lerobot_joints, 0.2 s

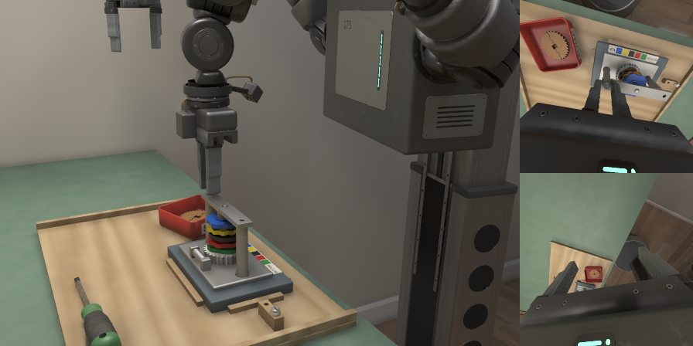R joints 144 19 -136 94 -64 48 -159, 530 -240 1169, 0 0 -100, -71 -70 0, 110. L joints 121 21 -119 119 -62 17 16, 455 159 984, 0 0 -100, -19 98 0, 20. Torso joints 706. Camera 589 906 1239, -26 -92 -30, -96 27 0
{"right_j1.pos": 144.2, "right_j2.pos": 19.3, "right_j3.pos": -136.2, "right_j4.pos": 94.3, "right_j5.pos": -63.6, "right_j6.pos": 48.3, "right_j7.pos": -159.3, "right_grip.pos": 100, "left_j1.pos": 120.7, "left_j2.pos": 20.9, "left_j3.pos": -118.6, "left_j4.pos": 119.4, "left_j5.pos": -61.8, "left_j6.pos": 16.7, "left_j7.pos": 16.3, "left_grip.pos": 18, "t1.pos": 705.6}

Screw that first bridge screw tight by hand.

{"right_j1.pos": 144.2, "right_j2.pos": 19.3, "right_j3.pos": -136.2, "right_j4.pos": 94.3, "right_j5.pos": -63.6, "right_j6.pos": 48.3, "right_j7.pos": -159.3, "right_grip.pos": 100, "left_j1.pos": 120.7, "left_j2.pos": 21.0, "left_j3.pos": -118.7, "left_j4.pos": 119.4, "left_j5.pos": -61.8, "left_j6.pos": 16.7, "left_j7.pos": 16.1, "left_grip.pos": 0, "t1.pos": 705.6}
